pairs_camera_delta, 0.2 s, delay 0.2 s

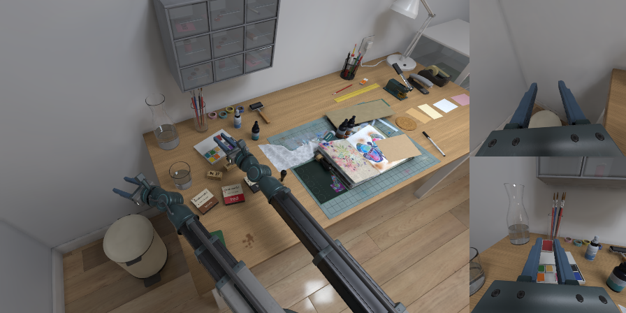R -59 -74 973, -60 -55 58, 80 -46 39, 23. L -407 104 888, -86 -16 49, 45 -69 56, 44. Camera 845, -1 -63 -78

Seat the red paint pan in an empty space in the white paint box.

R: position x=-1 y=+23 z=+54 rotation rx=-10.1 ry=+5.1 rz=-9.1 grip=-6 | L: position x=+0 y=+0 z=+0
